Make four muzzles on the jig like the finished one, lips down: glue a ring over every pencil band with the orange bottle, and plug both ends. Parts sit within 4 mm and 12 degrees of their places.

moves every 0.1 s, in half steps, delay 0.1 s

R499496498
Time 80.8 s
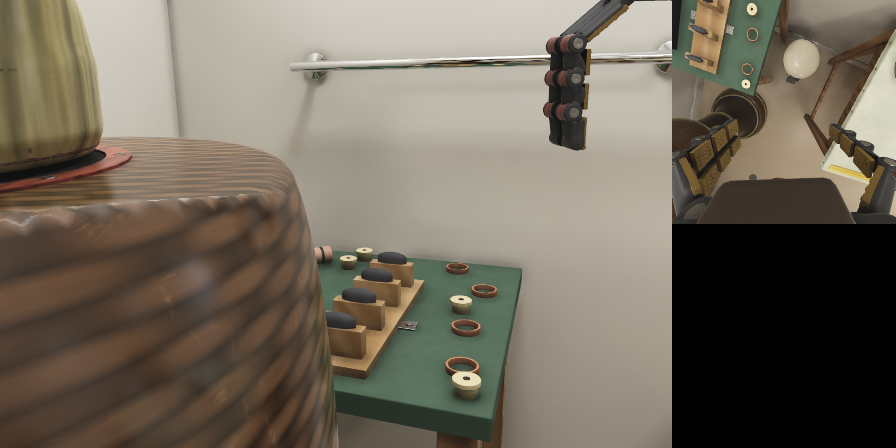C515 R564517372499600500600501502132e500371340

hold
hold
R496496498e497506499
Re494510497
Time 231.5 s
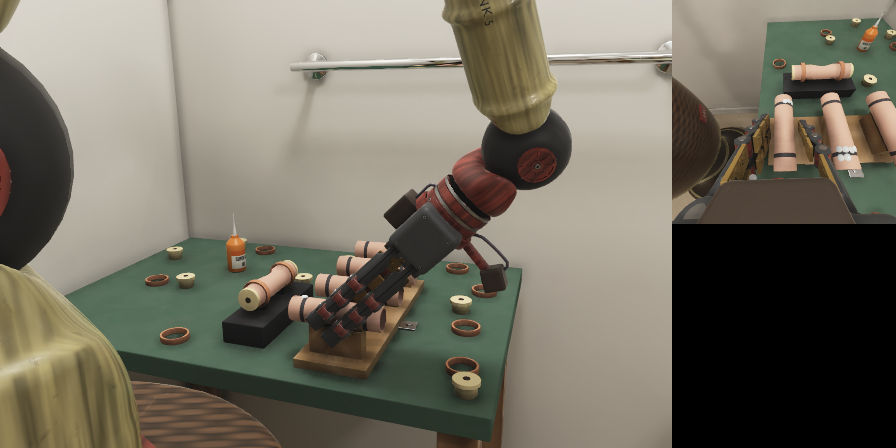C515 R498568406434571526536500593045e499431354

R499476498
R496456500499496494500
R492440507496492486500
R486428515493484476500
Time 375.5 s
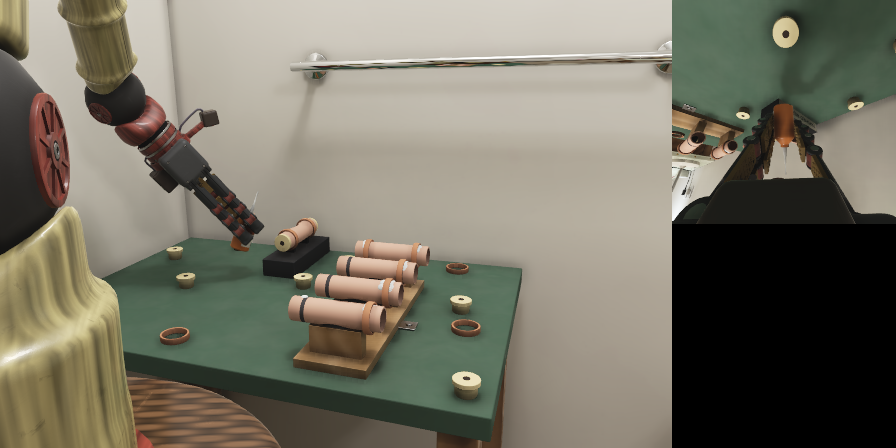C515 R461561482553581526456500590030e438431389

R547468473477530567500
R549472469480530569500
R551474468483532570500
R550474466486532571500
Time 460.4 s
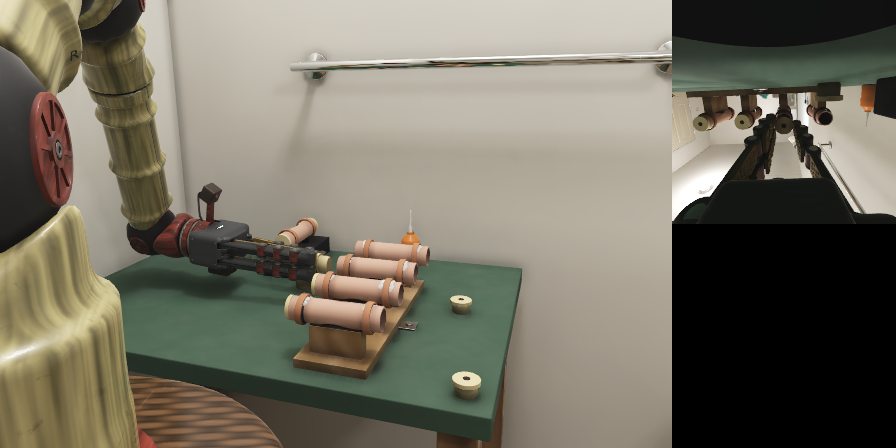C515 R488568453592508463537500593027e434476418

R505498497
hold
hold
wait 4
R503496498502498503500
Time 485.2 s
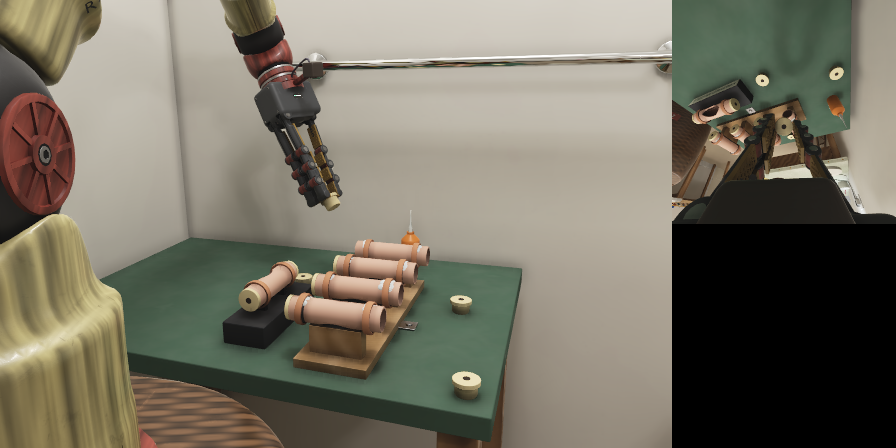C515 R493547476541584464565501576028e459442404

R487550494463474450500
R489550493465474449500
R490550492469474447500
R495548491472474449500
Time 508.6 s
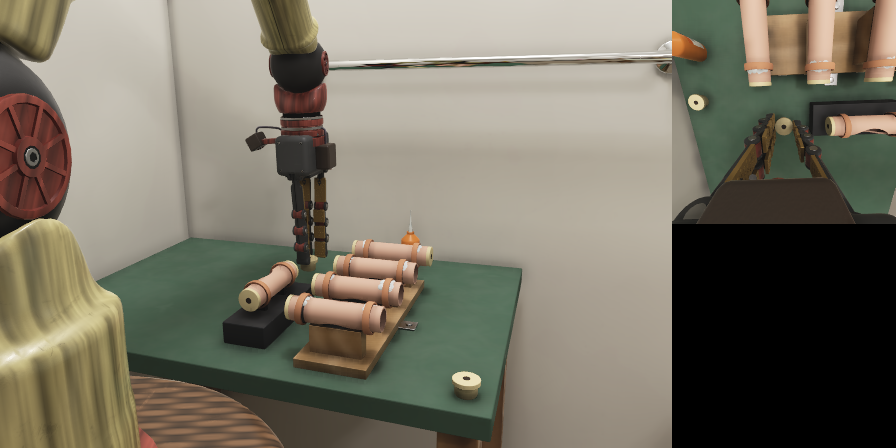C515 R488565466498600502463501407028e469428387

R557432462517500545500
R561442462517500545500
R564454458517500545500
R569472455517500545500
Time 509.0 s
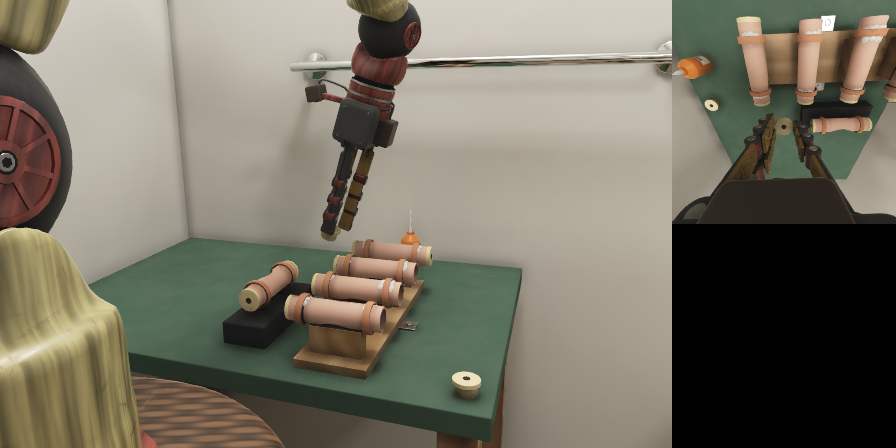C515 R499552459468594514463501407028e482423376

R571488451517500545500
R574500448516500544500
R575504447516500544500
R575506447516500544500
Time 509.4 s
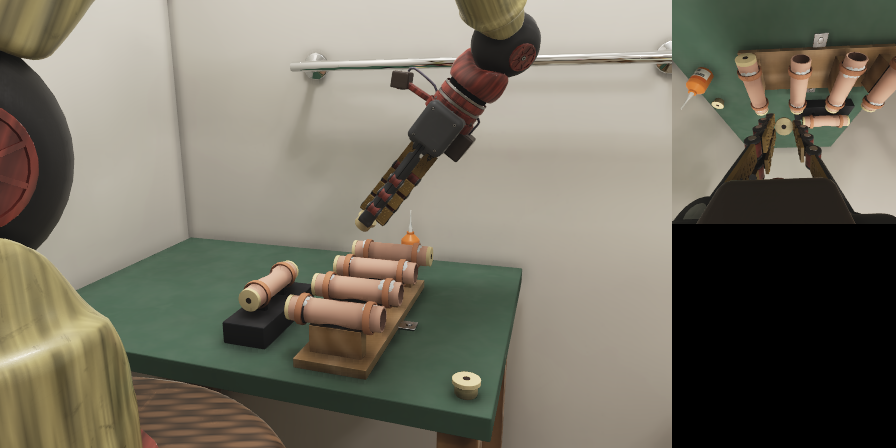C515 R514549450441577524463501407028e500430372

R575508447516498544500
R572510449516498544500
R567514449516500544500
R555530456517500545500
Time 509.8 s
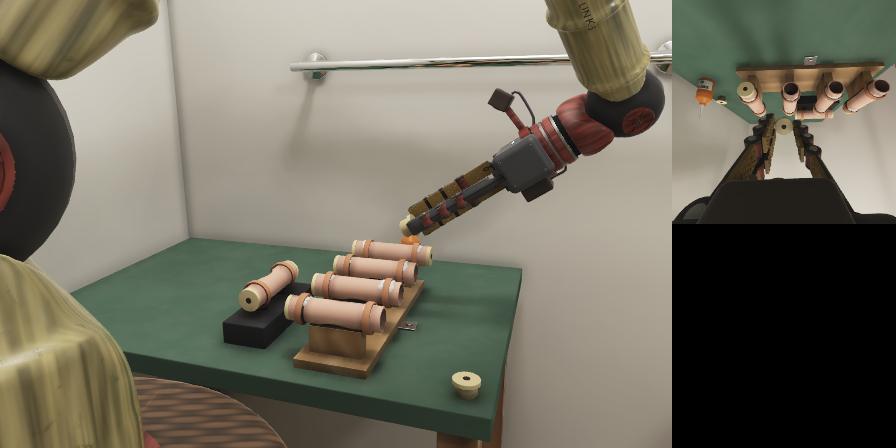C515 R530550440421553532463501407028e521446369

R543544466518500543500
R523560480516500539500
R506564490513500534500
R485556497509500527500
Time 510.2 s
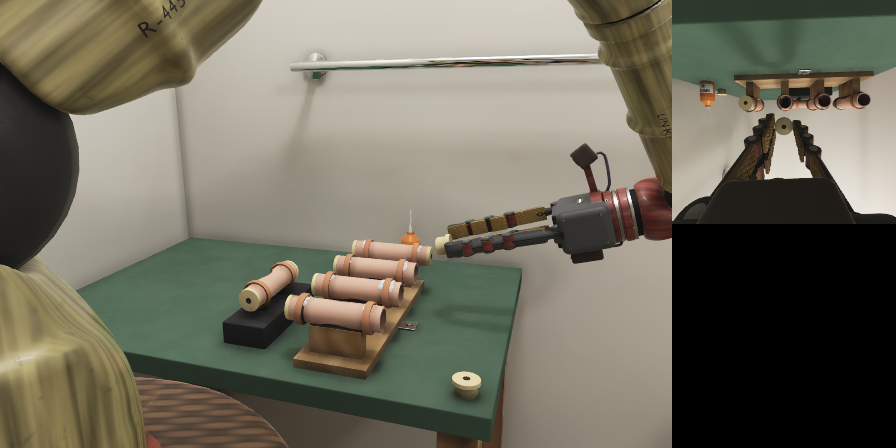C515 R541558434410523537463501407028e537469368

R476540502506500518500
R475520505
R480508505
R487502501
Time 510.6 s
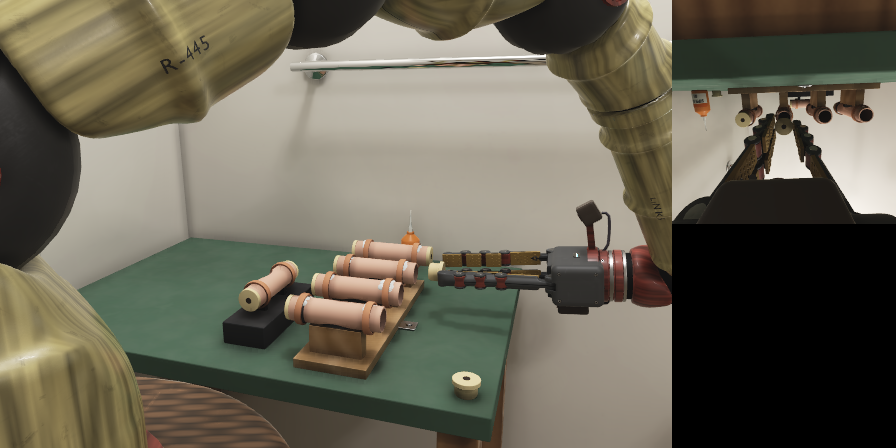C515 R538567434408509537463500407028e541483371

R495500499
hold
hold
hold
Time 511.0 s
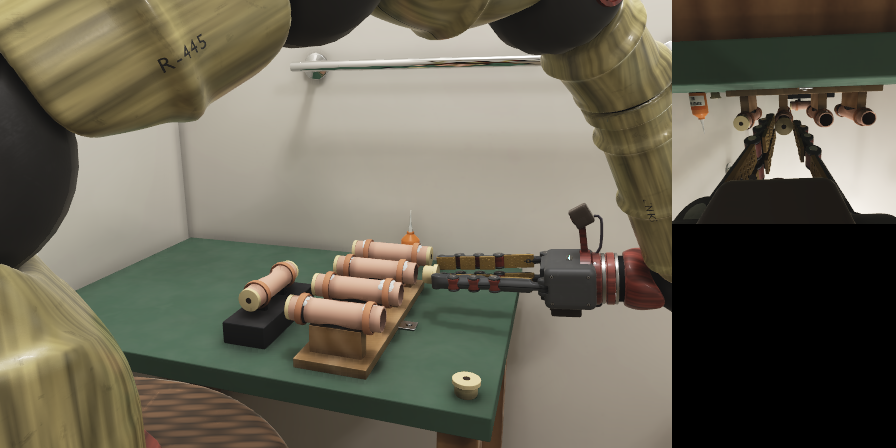C515 R536568435408509537463500407028e540483371

hold
hold
R496496498
hold
hold
R497496499
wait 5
R496496498500500496500
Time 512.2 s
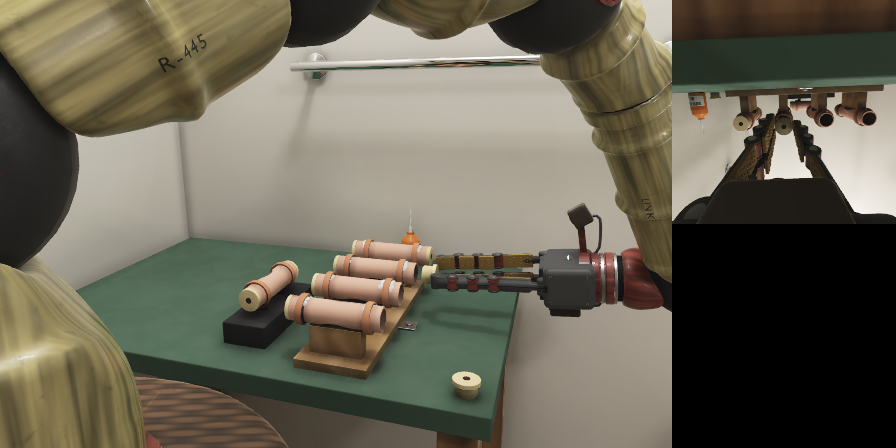C515 R536568435408509537463500407028e540483371

R493496500499500494500
R489494502
R488496503499498498500
R488496503
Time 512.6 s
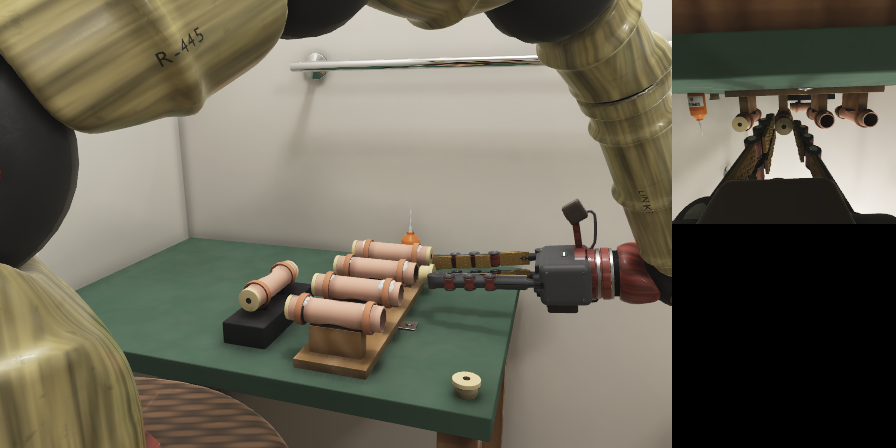C515 R534568435408512537463500407028e539481371

R489496502
R489496502
R491496501
R493496500
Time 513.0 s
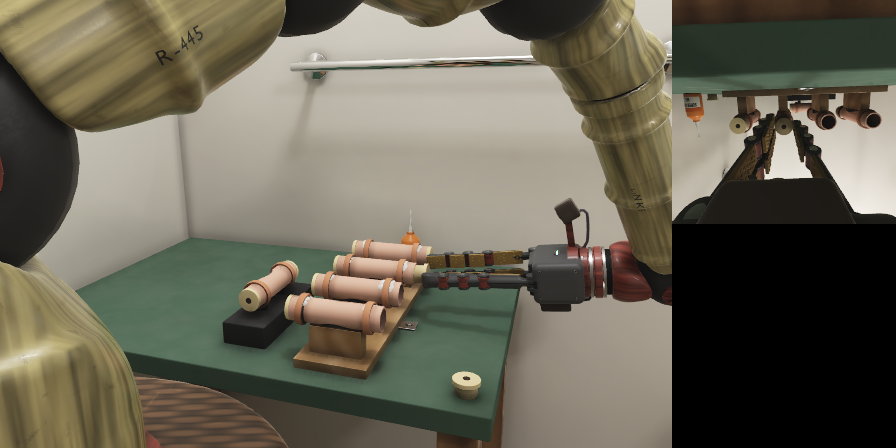C515 R533568436408512536463500407028e539480372

hold
R493496500
hold
R491496501
R486496504
R478496506
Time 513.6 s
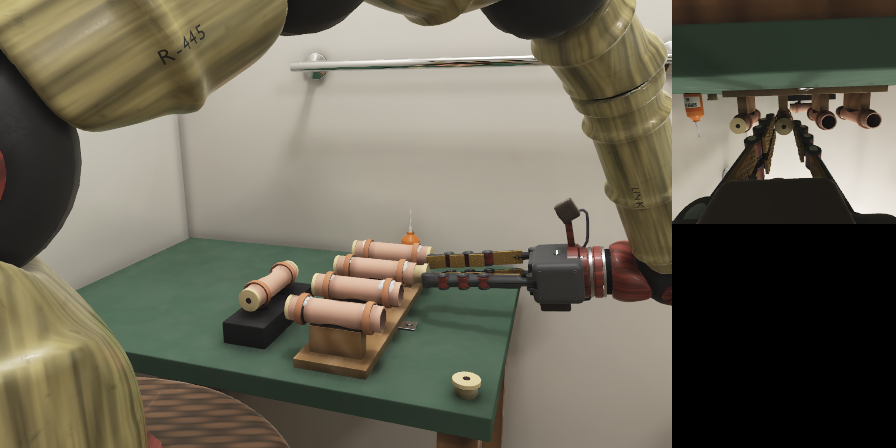C515 R533568436408512536463500407028e538480372

R472498507
R464498510500500500500
R460498512
R462498511
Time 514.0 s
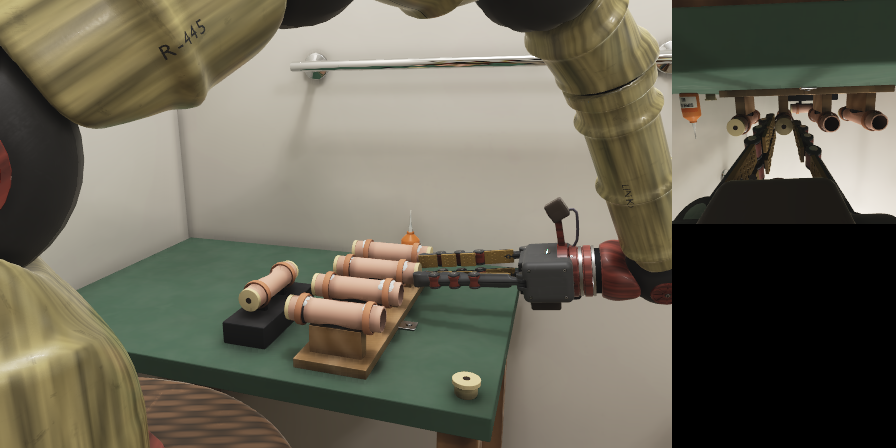C515 R530568437408513537463500407028e537479373

R462498511
hold
hold
R481498504
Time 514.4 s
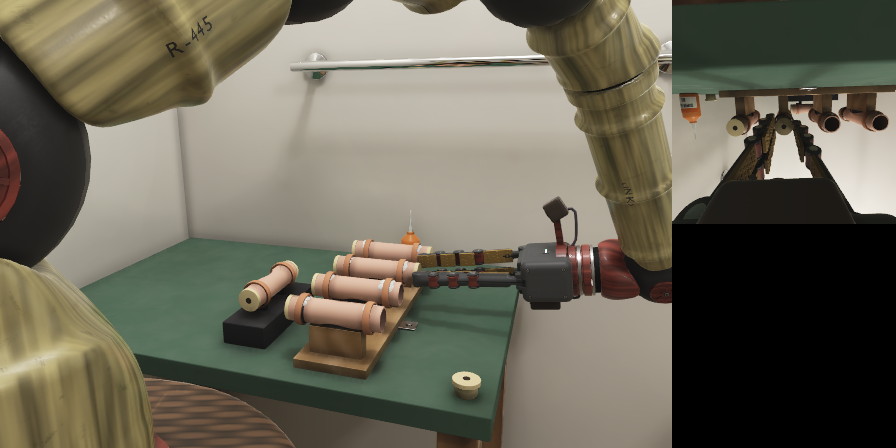C515 R530568437408513537463501407028e537478374

R495496499501500502516
R496496498
R495496499
hold
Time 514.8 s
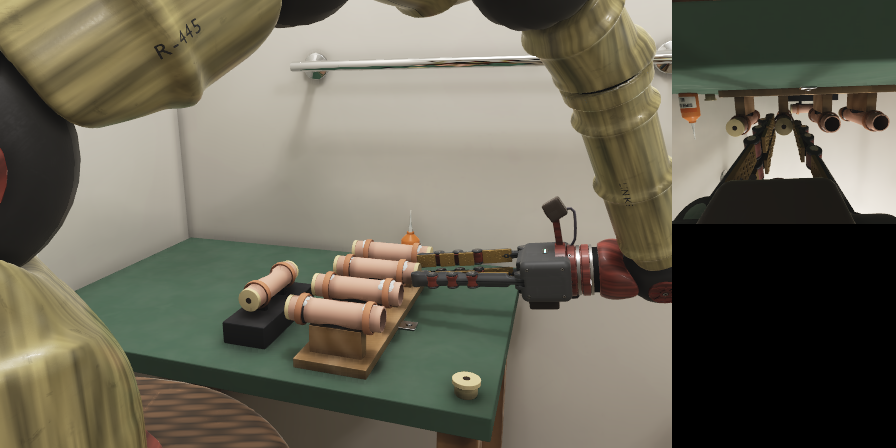C515 R529568437408513537463501407031e537478373

hold
hold
R502496496
R506492494
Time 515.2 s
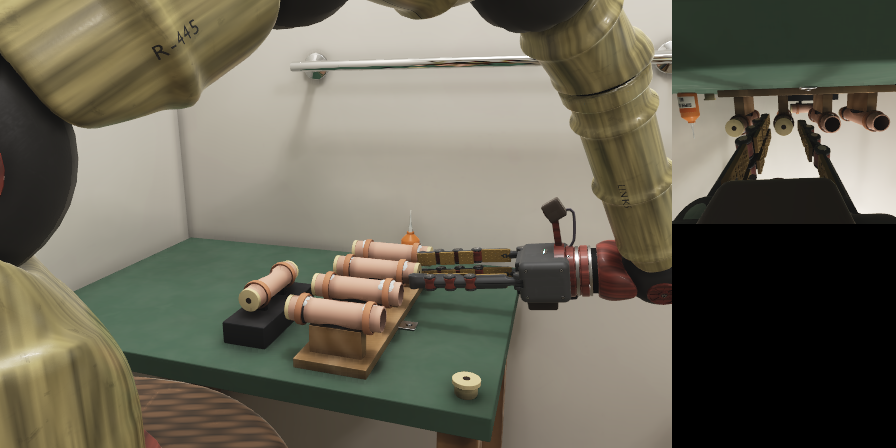C515 R529568437408512537463501407044e537479373

R512488488498500497500
R520484474496502489500
R523480461491504477500
R518480443485506462500
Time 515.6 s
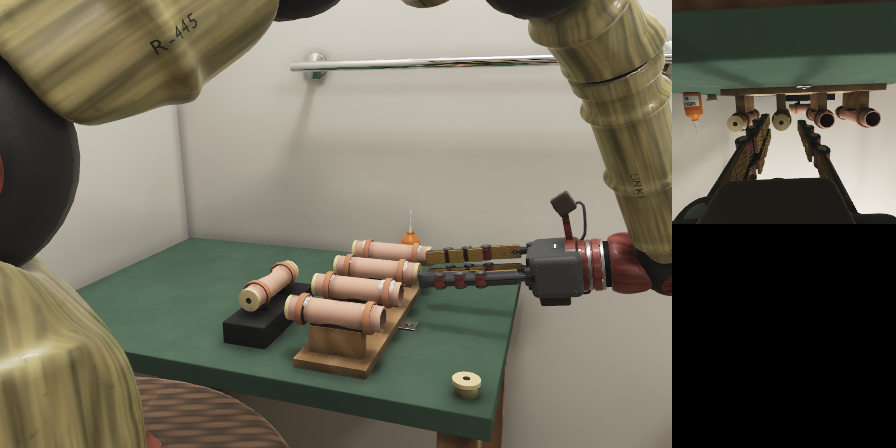C515 R533566434409518537462500407044e538476371

R508482430477510449500
R499486424472510440500
R494488422471510438500
R490492423467510436500
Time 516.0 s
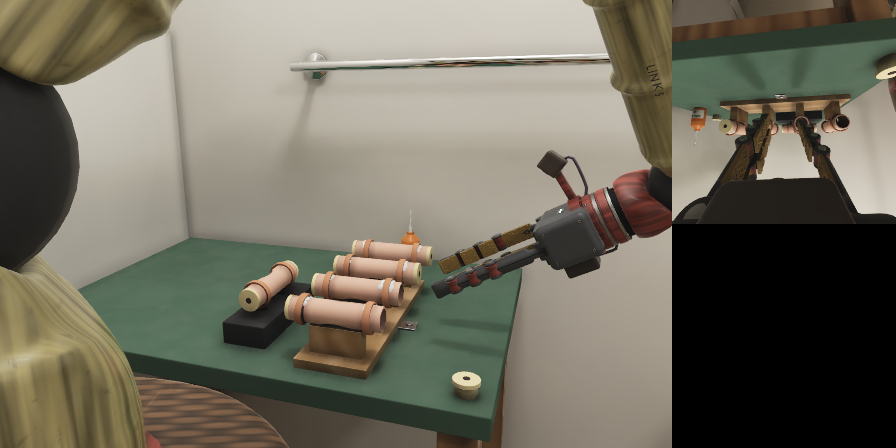C515 R534564420424554538456501410044e529451361

R489492421463512433500
R486492418460512431500
R485496416457512430500
R486500420458510436500
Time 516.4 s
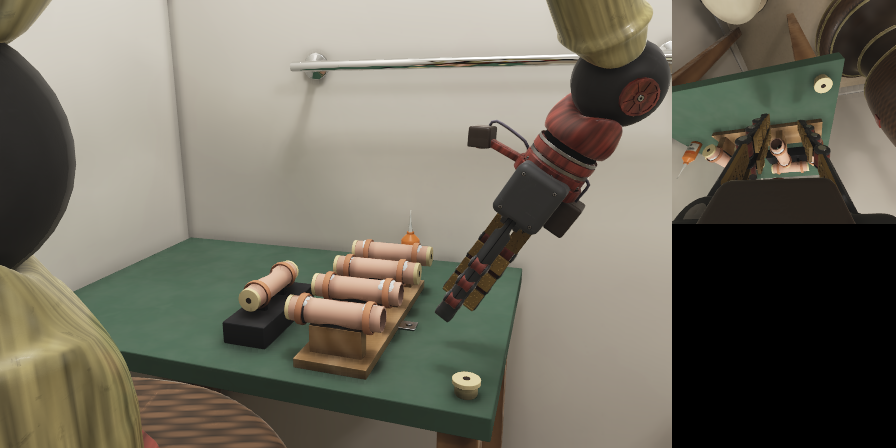C515 R532563403461589525448501415044e506424350

R489504430459510443500
R492510442465510451500
R494518457473508462500
R494522471480504474500
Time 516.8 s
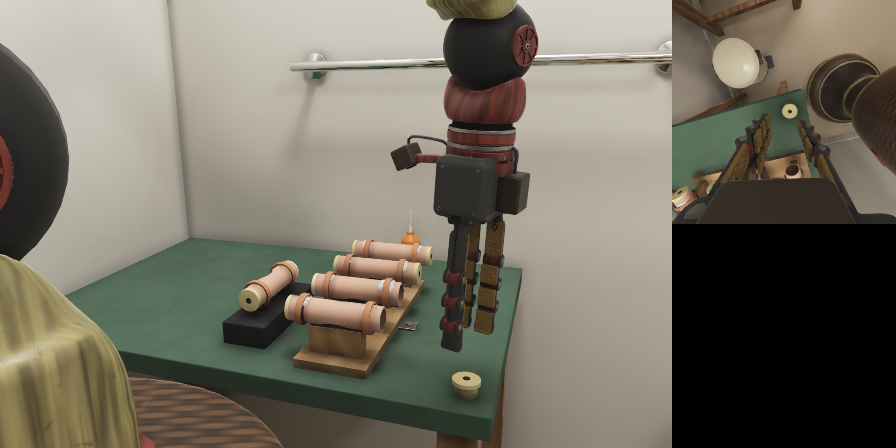C515 R530565390499600502441501419044e486413346

R495520484
R497512495495500496500
R496504498499500498500
hold
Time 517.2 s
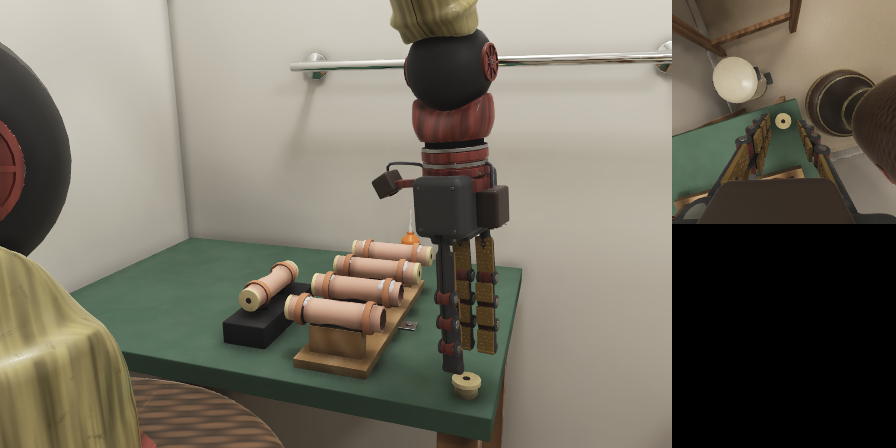C515 R530569387507600495440500420044e483414349

hold
hold
hold
hold
R502504499
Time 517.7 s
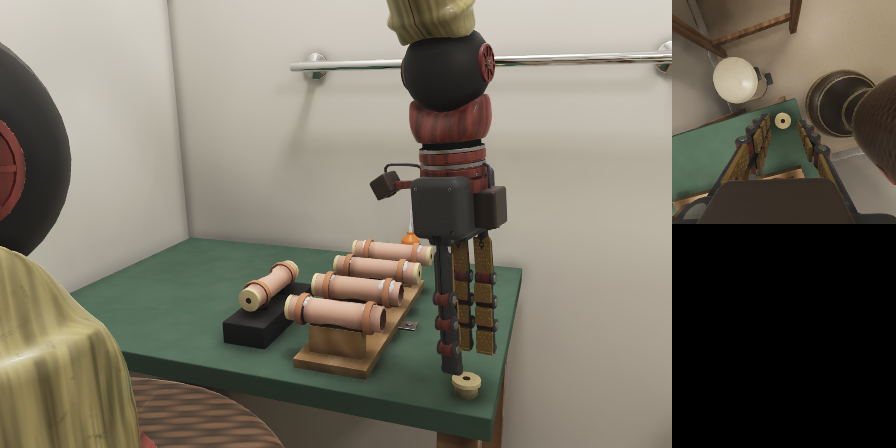C515 R530569387507600495441500420044e483414349

R503512498
R502520496
R501520497
R499516498
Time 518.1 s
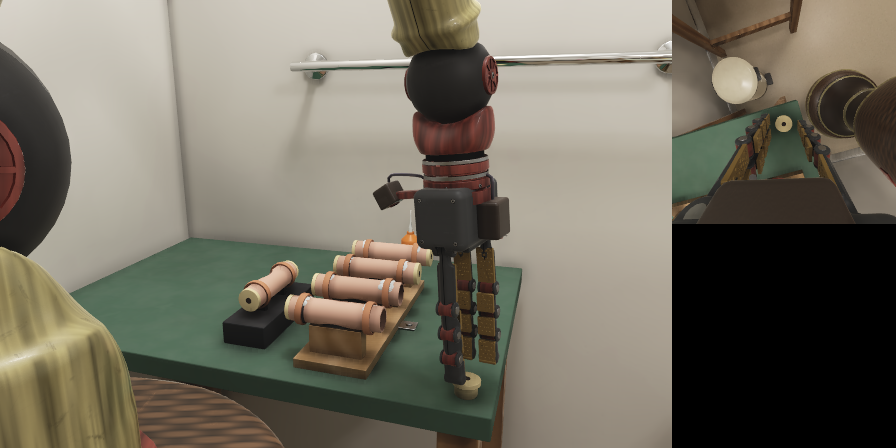C515 R530573387507600495440500420044e485415350

R497510499500500500476
R497504499
hold
R499498498
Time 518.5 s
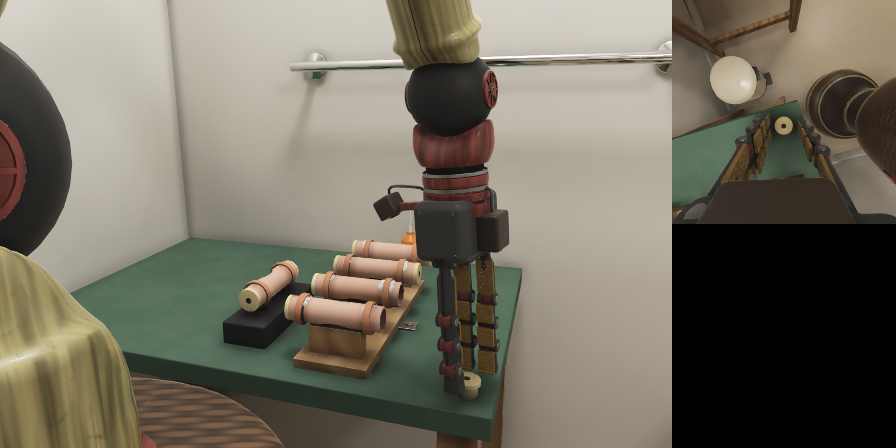C515 R530575387507600495440500420044e487417352

hold
hold
hold
hold
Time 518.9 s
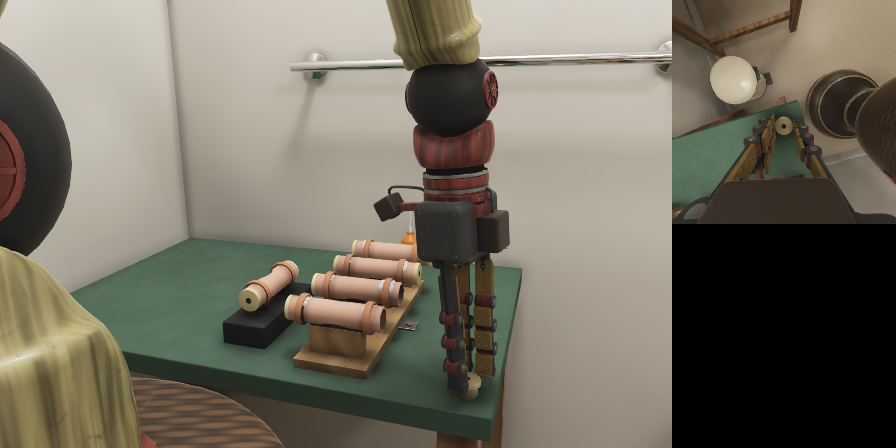C515 R530575387507600495440500420029e487417352

hold
hold
R498496497502500499490
hold
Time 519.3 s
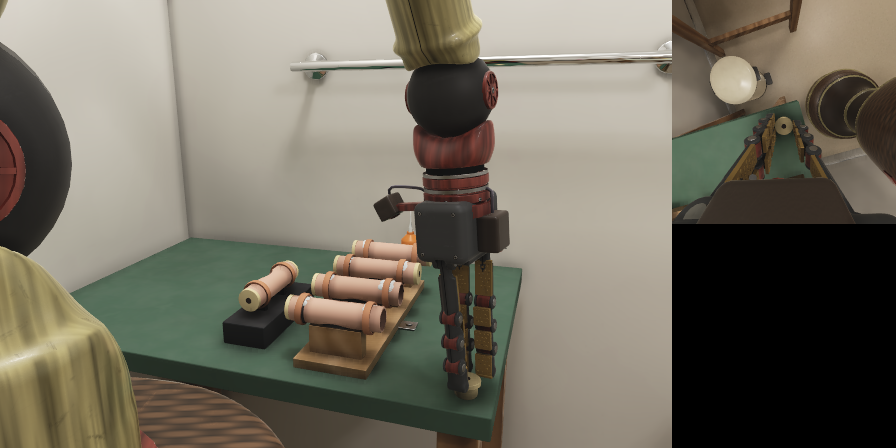C515 R530575387507600495440500420028e487417352

hold
hold
hold
hold
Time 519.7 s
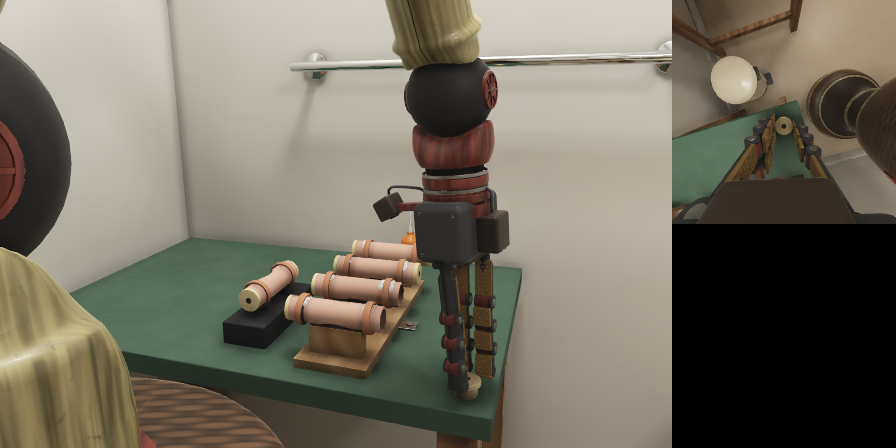C515 R530575387507600495440501420028e487417352

hold
R497490499
R498482501502500503500
R501472506507498512500
R503468512516494523500
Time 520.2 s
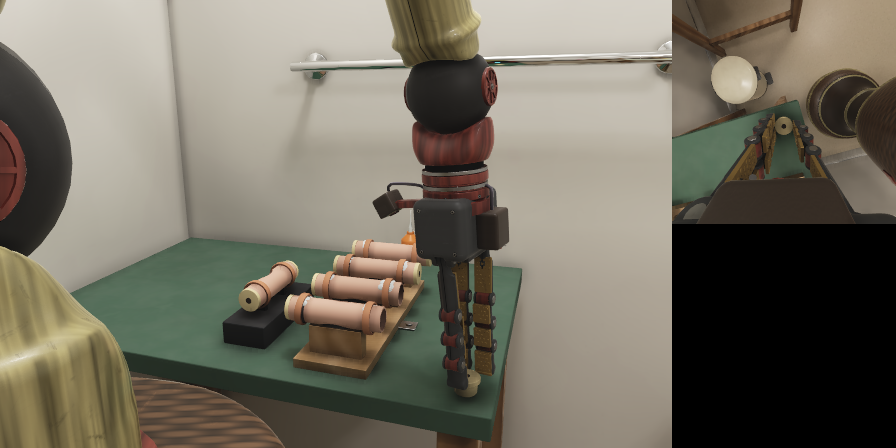C515 R530574387507600496440500420027e486416351

R505470520526492536500
R506478526532492546500
R509484534537490555500
R510486541542488564500
